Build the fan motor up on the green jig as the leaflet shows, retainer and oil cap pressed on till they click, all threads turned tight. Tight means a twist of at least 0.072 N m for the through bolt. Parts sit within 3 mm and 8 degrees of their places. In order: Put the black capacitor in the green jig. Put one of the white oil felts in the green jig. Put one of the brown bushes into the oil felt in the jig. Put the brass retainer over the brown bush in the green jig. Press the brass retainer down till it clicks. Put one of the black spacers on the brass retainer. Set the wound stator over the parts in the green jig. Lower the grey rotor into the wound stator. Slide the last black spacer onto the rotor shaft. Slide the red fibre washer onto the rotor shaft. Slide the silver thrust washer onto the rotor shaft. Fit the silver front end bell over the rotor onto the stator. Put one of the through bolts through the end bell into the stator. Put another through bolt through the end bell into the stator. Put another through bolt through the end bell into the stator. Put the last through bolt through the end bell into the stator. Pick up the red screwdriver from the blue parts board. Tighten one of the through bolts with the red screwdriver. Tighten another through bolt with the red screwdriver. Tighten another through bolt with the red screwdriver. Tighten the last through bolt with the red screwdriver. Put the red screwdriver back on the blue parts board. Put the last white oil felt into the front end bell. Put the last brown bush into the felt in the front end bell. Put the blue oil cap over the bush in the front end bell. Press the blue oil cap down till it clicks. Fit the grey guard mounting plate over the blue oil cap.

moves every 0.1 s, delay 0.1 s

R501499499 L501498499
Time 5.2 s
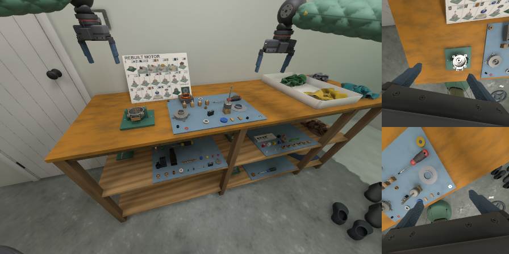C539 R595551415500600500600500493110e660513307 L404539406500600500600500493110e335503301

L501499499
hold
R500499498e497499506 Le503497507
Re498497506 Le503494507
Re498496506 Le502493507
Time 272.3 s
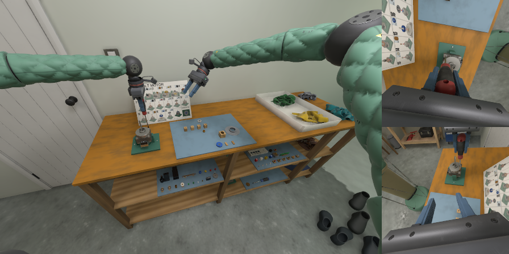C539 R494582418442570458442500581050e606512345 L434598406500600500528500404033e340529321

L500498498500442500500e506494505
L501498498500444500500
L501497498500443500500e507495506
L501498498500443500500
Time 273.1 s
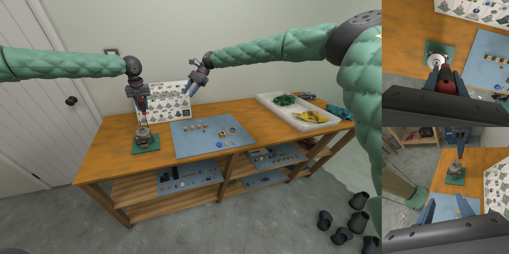C539 R494582418442570458442500581050e606512345 L434598405500600500594500534033e341522320

L502498498500446500500e508493506
L502501499500464500500
L501504499500487500500
L500505498500517500500
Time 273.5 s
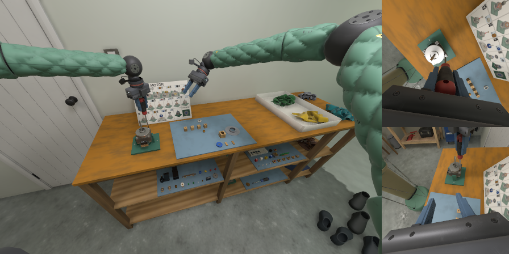C539 R494582418442570458442500581050e606512345 L434598405500600500550500587033e342519320

L500501498500542500500e503510508
L501501499500554500500
L501501499500557501500e504510509
L501501499500557501500
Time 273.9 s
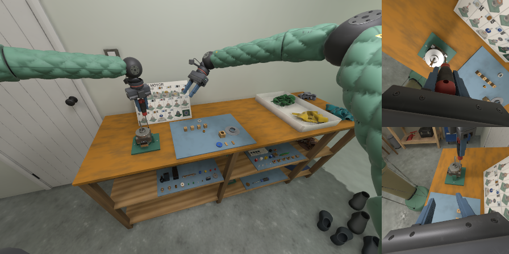C539 R494582418442570458442500581050e606512346 L434599405500600500583500556033e341522320

L501501499500559500500e503508507
L500500499500558500500
L501501499500558500500e504509508
L501501499500559500500
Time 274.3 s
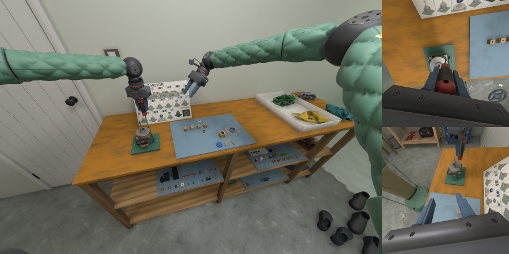C539 R494582418442570458442500581050e606512346 L434599406500600500598500479033e340525321

L501500499501558500500e504509508
L501500499501558500500
L501501499501558500500e504510508
L501501499501559500500
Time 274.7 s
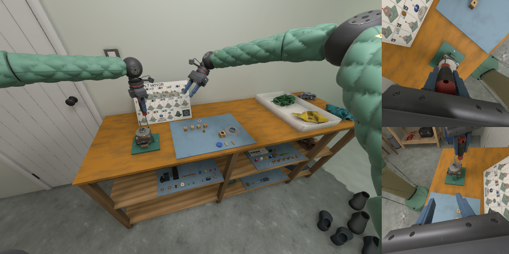C539 R494582418442570458442500581050e606512346 L434599406500600500552500415033e340528321

L501501499500558500500e504507507
L501501499500558500500
L502501498501558501500e504507507
L501501498501558500500
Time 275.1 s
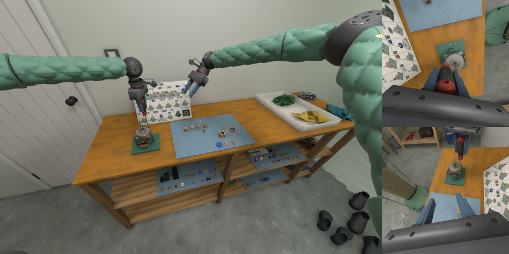C539 R494582418442570458442500581050e606512346 L434599406500600500473500404033e340530322

L501501498500558500500e503507506
L501501499500559500500
L502501498500558501500
L501501498500558500500e504508507
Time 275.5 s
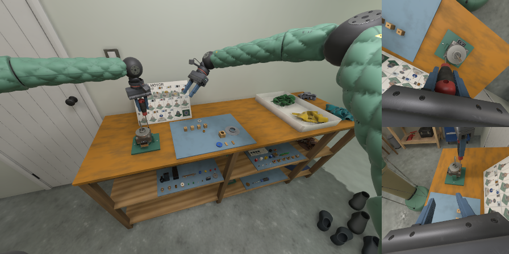C539 R494582418442570458442500581050e606512346 L434599406500600500411500455033e339532322

L501501498500558500500
L501501498500556500500e503508506
L501501498500539500500
L501501499500517500500
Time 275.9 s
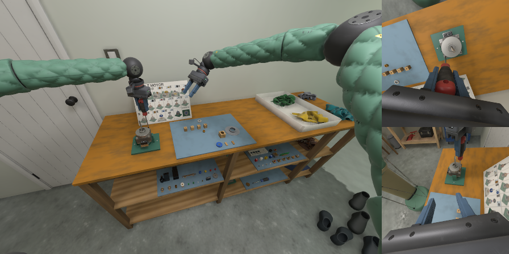C539 R494582418442570458442500581050e606512346 L434599406500600500406500534033e339535322

hold
hold
L501497498
L501493498500497500500
L501492499500478500500e505496505
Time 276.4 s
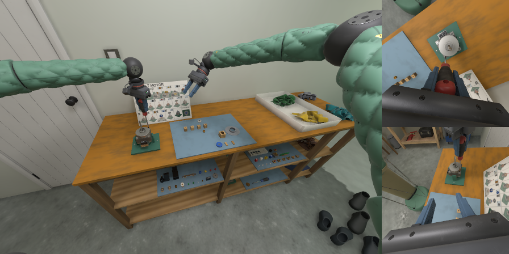C539 R494582418442570458442500581050e606512346 L434599406500600500412500547033e338535322

L501494499500456500500e507493506
L501497498500445500500e507494506
L501498498500444500500
L501498499500443500500e506497506
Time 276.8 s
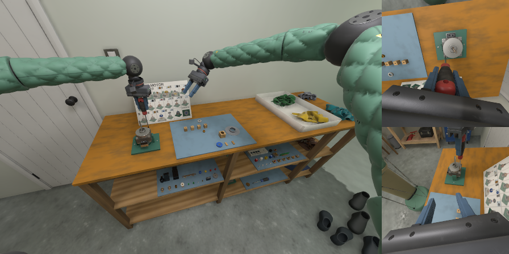C539 R494582418442570458442500581050e606512345 L434598405500600500400500499033e339533321

L501499500500443500500
L501498500500443500500e506497506
L501498499500443500500
L501497498500443500500e507494506
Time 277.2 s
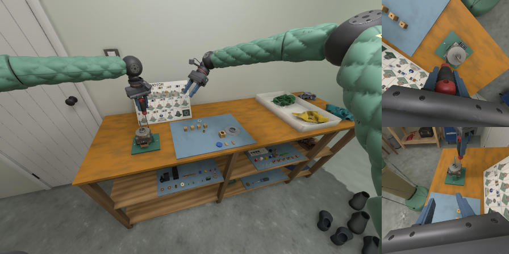C539 R494582418442570458442500581050e606512345 L434598406500600500433500426033e339531321

L501498498500442500500
L501497498500442500500e507495506
L500498499500443500500
L500497499500442500500e507495506
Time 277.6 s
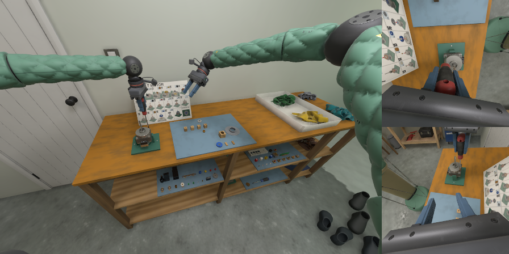C539 R494582418442570458442500581050e606512345 L434598405500600500507500400033e340529321

L500499499500444500500
L501498498500444500500e507494506
L501498498500442500500
L501497498500443500500e507494506
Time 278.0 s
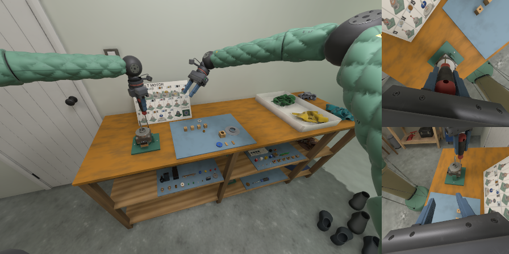C539 R494582418442570458442500581050e606512345 L434598406500600500578500437033e340526320

L501498498500443500500
L501498498500443500500e508493506
L501498499500443500500
L501497499500442500500e508493506
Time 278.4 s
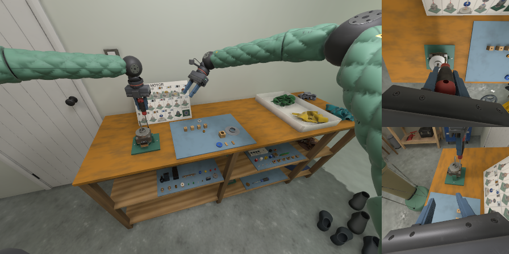C539 R494582418442570458442500581050e606512345 L434598405500600500599500513033e341523320

L502498498500443500500
L502498498501445500500e508493506
L501502498501464500500
L501504499500487500500
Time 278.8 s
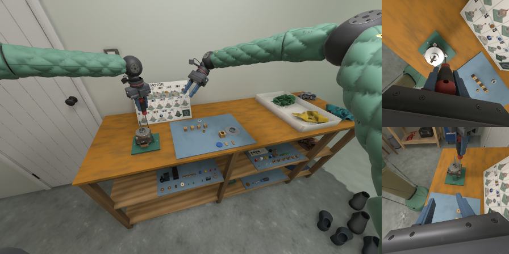C539 R494582418442570458442500581050e606512345 L434598405500600500559500581033e342520320

L500504499500517500500
L500501499500541500500e504508508
L500500499500554500500
L501500499500557501500
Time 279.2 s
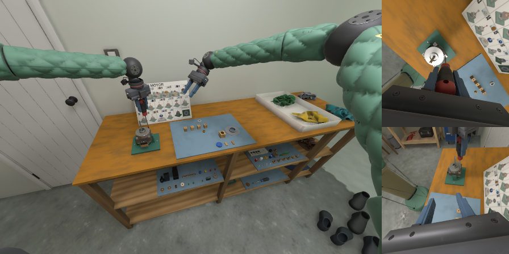C539 R494582418442570458442500581050e606512346 L434599405501600500570500571033e341521320

L501500499500559501500e504510509
L501500499500559501500
L501500499501558500500e504509508
L501500499501557500500
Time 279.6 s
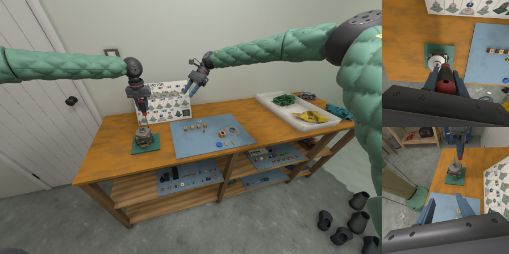C539 R494582418442570458442500581050e606512346 L434599406500600500600500498033e341524321

L501500499500557500500e504509508
L501500499500558500500
L501500499500559500500e504509508
L501500499501557500500
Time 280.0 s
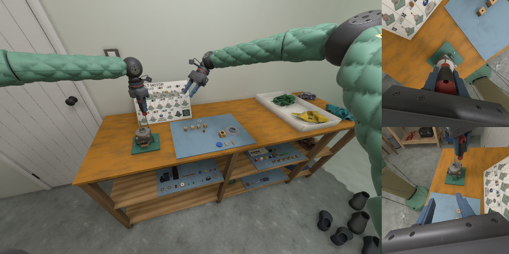C539 R494582418442570458442500581050e606512346 L434599406500600500567500426033e340527321

L501500499501557500500e503509507
L501500499501558500500
L502500499500557500500e504506507
L502500499500557500500
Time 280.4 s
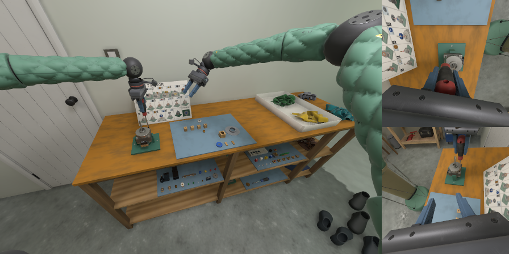C539 R494582418442570458442500581050e606512346 L434599406500600500492500400033e339530321

L502500498501559501500e504507507
L501500498501558500500
L501500498500559500500e503508506
L501500499500558500500
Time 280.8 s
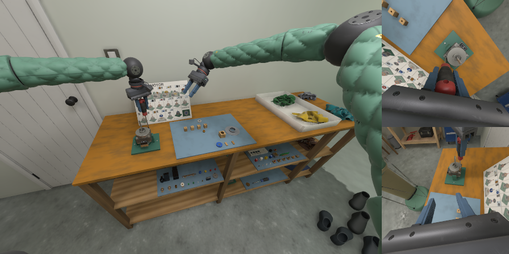C539 R494582418442570458442500581050e606512346 L434599406500600500422500437033e339532322

L501500498500558500500e504507507
L501500498500559500500
L501500498500556500500e505505507
L501500499500539500500
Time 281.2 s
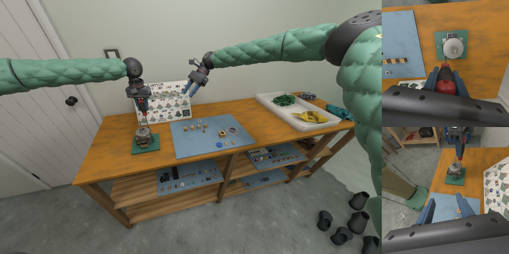C539 R494582418442570458442500581050e606512346 L434600405500600500401500514032e339534322

L501500499500518500500
hold
hold
L501496498
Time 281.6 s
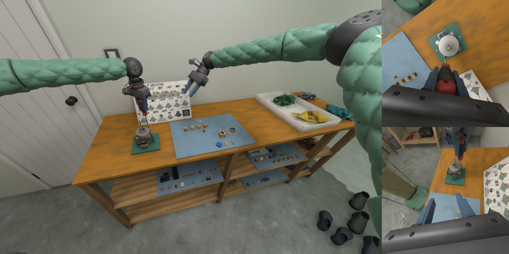C539 R494582418442570458442500581050e606512346 L434599406500600500412500547033e339534322

L501493498500497500500
L501493499500478500500
L501496499500457500500e506496506
L501497499500445500500e506496506
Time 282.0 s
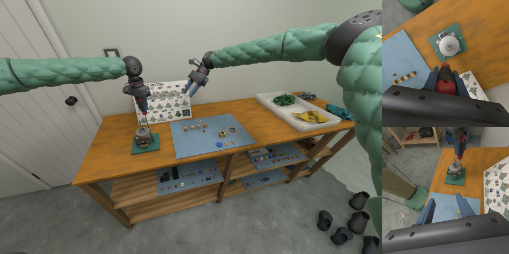C539 R494582418442570458442500581050e606512345 L434598405500600500407500536033e339534321

L501497499500444500500
L501498499500443500500e506497506
L501498499500443500500
L502498499500443500500e507494506
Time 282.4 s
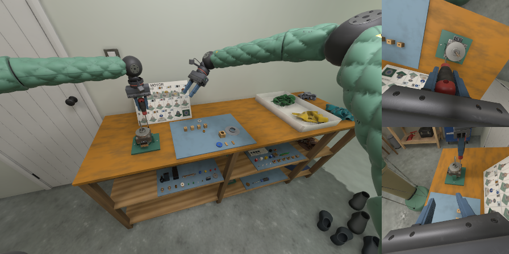C539 R494582418442570458442500581050e606512345 L434598406500600500409500459033e339532321

L501498498500443500500
L501497498500443500500e507495506
L500498498500444500500
L501498499500444500500e507496507
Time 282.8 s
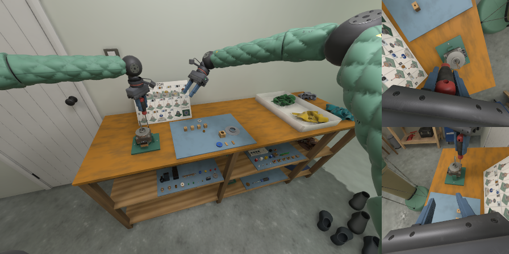C539 R494582418442570458442500581050e606512345 L434598405500600500468500405033e339529321

L501498499500443500500
L501498499500443500500e508494507
L500499499500443500500
L501497499500442500500e507494506
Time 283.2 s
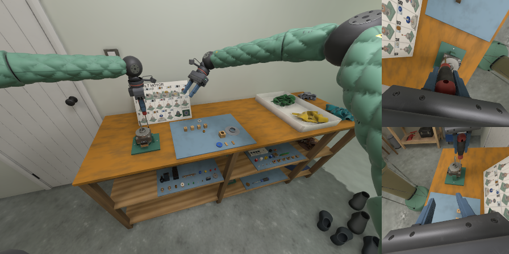C539 R494582418442570458442500581050e606512345 L434598405500600500546500411033e340527321

L501498498500443500500
L501497498500444500500e506495505
L501498498500443500500e507494505
L501498498500443500500
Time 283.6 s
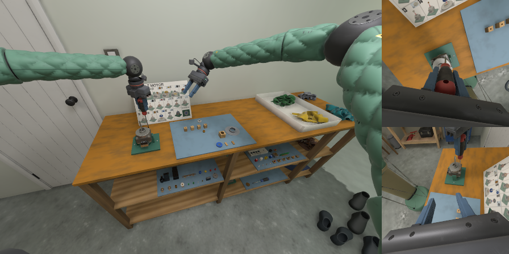C539 R494582418442570458442500581050e606512345 L434598405500600500596500473033e341524321

L501498498500443500500e507494506
L501498498500442500500
L501497499501442500500e508492506
L501499499501446500500
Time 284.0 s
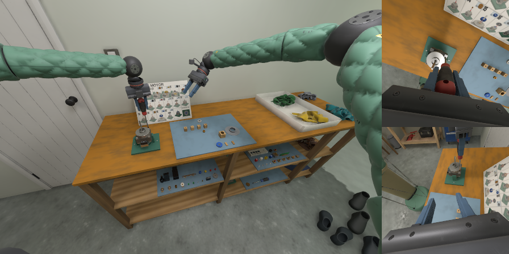C539 R494582418442570458442500581050e606512345 L434598405500600500585500552033e342521320

L501501498500464500500e507497506
L501505498500488500500
L501504499500518500500
L500501499500542500500e503509508
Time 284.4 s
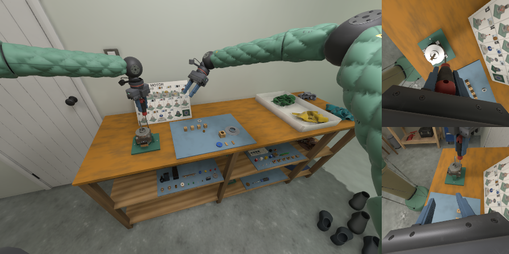C539 R494582418442570458442500581050e606512345 L434599405500600500548500587033e342519320

L500500499500555500500
L501500499500557501500e503510508
L501500499500558501500
L501500499500558501500e504510509
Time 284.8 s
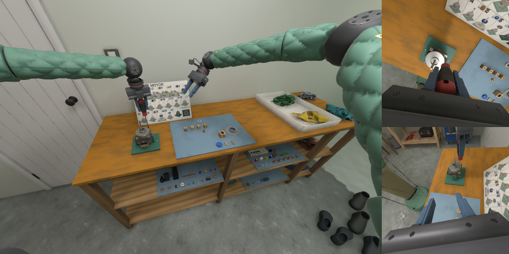C539 R494582418442570458442500581050e606512346 L434599405500600500593500538032e341522320

L501500499500557500500
L501501499500559500500e503507507
L501500499500558500500
L501500499501558500500e503509507
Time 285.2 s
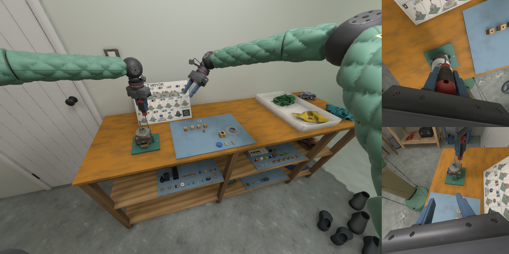C539 R494582418442570458442500581050e606512346 L434599406500600500591500459032e341525321

L501500499501558500500
L501500499500558500500e503509507
L501500499500558500500
L502500499500558500500e503509507
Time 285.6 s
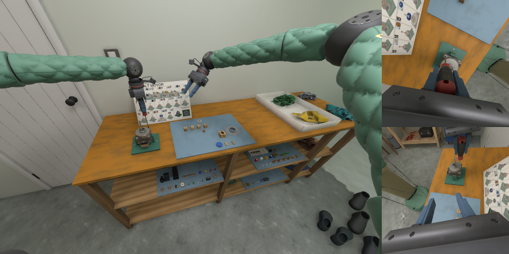C539 R494582418442570458442500581050e606512346 L434599406500600500533500405032e340528321

L501500498501558500500
L501500498501558500500e504508507
L501500499500558500500
L502500499500559501500e505506508
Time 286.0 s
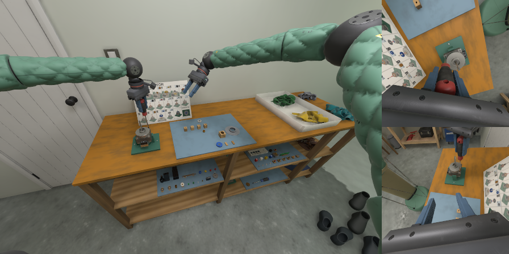C539 R494582418442570458442500581050e606512346 L434599406500600500454500411032e339531321

L502500498500558500500
L501500498500559500500e503507506
L501500498500558500500
L501500498500557500500e504507507
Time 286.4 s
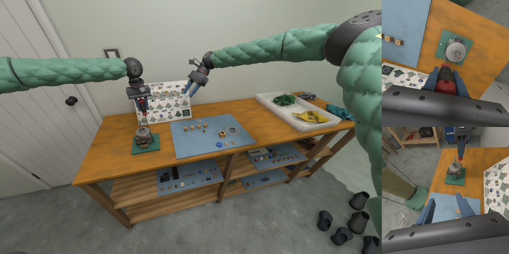C539 R494582418442570458442500581050e606512346 L434599406500600500403500474032e339533322

L501500498500557500500
L501500499500540500500
L501500499500518500500
hold
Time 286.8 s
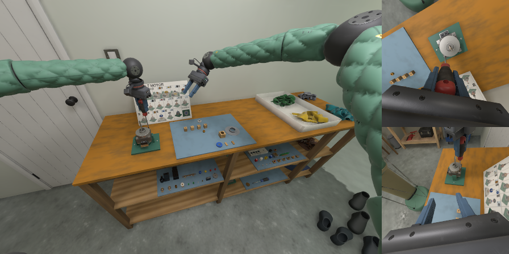C539 R494582418442570458442500581050e606512346 L434600406500600500410500544032e339535322

hold
L501497498
L501493498500497500500e505498505
L501493499500478500500e506494505
L501494499500456500500e507494506
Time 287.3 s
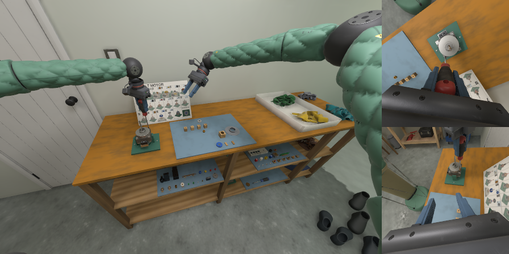C539 R494582418442570458442500581050e606512345 L434599405500600500411500546033e338535322

L501497499500445500500e506497506
L501497499500443500500
L501499499500444500500e507497507
L501499499500444500500
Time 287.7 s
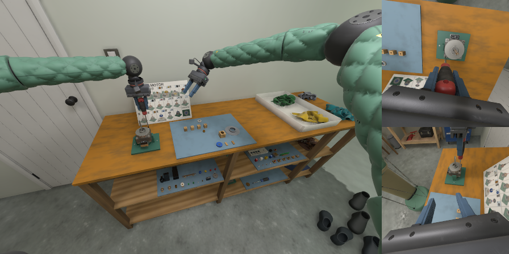C539 R494582418442570458442500581050e606512345 L434598406500600500403500478033e339532321

L501498499500444500500e506496506
L501497498500442500500
L501497498500442500500e507494506
L501499498500442500500
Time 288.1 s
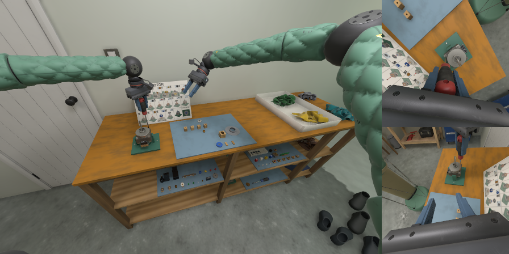C539 R494582418442570458442500581050e606512345 L434598406500600500448500414033e339530321

L501498499500442500500e507494506
L501498499500443500500
L501497499500444500500e507495506
L500498499500443500500
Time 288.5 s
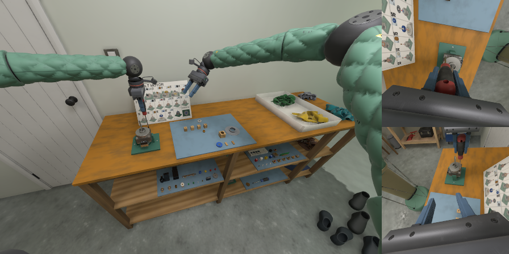C539 R494582418442570458442500581050e606512345 L434598406500600500527500404033e340527321

L500497499500442500500e507494506
L501498498500443500500
L501498498500442500500e508492506
L501499498500444500500
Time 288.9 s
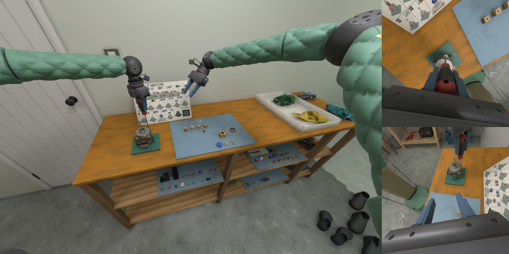C539 R494582418442570458442500581050e606512345 L434598406500600500589500455033e341525321

L501497499500443500500e507494505
L501498498500443500500
L501498498501443500500e507493505
L502497498501442500500
